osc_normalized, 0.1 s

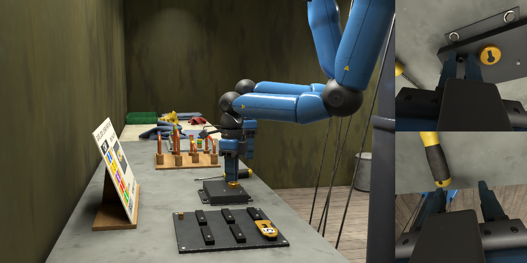R 284 -254 78, 0 0 -100, 9 -100 0, 56. L 376 -70 44, 0 0 -100, 52 85 0, 18. Base. Camera 625 1065 356, -13 -98 -14, -99 13 -1

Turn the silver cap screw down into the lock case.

[0.000, 0.000, 0.000, 0.000, 0.000, 0.000, -0.19, 0.000, 0.000, 0.000, 0.000, 0.000, 0.173, 0.49, 0.000, 0.000, 0.000]
